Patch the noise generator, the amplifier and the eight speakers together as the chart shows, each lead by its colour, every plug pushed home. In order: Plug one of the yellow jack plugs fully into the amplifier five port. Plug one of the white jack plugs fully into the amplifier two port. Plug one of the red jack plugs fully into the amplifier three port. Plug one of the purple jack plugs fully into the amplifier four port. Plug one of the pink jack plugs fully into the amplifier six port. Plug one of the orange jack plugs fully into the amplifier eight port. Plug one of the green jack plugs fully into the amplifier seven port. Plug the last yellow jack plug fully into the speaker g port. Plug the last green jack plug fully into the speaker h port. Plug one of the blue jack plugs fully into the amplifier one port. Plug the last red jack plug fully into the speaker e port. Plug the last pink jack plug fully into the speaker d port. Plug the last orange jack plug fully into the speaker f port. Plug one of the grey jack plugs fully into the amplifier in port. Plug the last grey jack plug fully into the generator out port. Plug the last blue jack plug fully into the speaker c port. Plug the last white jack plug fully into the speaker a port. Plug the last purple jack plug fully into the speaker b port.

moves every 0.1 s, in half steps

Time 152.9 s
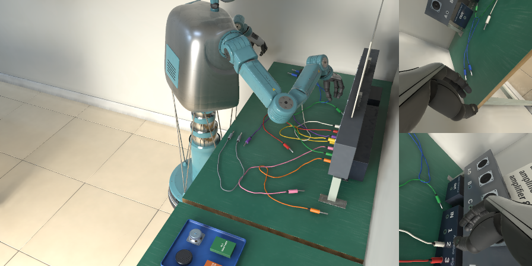C538 R641734604515597482583498556024t515528624i521566625m504566626e571706544 L574745743512594532407500536025t515473624i521434625m504433625e483727757

R567560595515522506500
R567566595513522505500
R568568593514524503500
R562570587514522503500
R553574575512518502500
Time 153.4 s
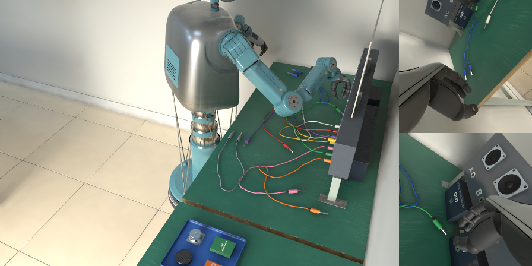C538 R658750629507599492593496538024t515528624i521566625m504566626e583720573 L574745743512594532407500536025t515473624i521434625m504433625e483726757

R537570550508512501500
R519562524504508500500
R507542505
hold
hold
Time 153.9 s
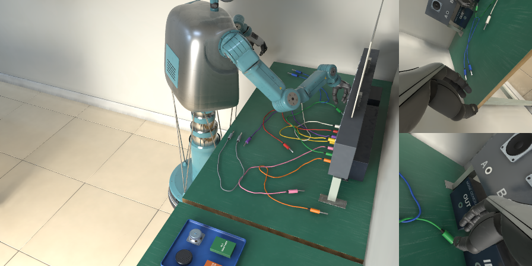C538 R663762637507600496595495532023t515528624i521566625m505565625e583723583 L574745743513594532407500536025t515473624i521434625m504433625e483726757

R502504494m499502500
hold
R502510494
R502524494499504502500m499503500
R503540497499508504500
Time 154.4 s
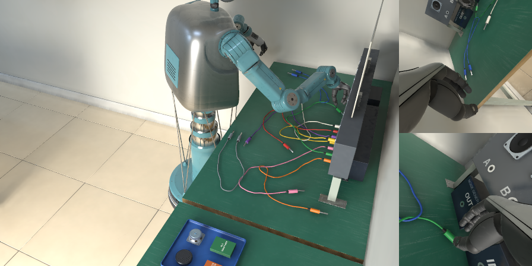C538 R663765637507600495595495531023t515528624i521566625m504565625e582723583 L574745743512594532407500536025t515473624i521434625m504433625e483726757

R503548497500510504500
R503546497501508503500
R502536494m499503500
R503526493499504502500m499504500
R503522493
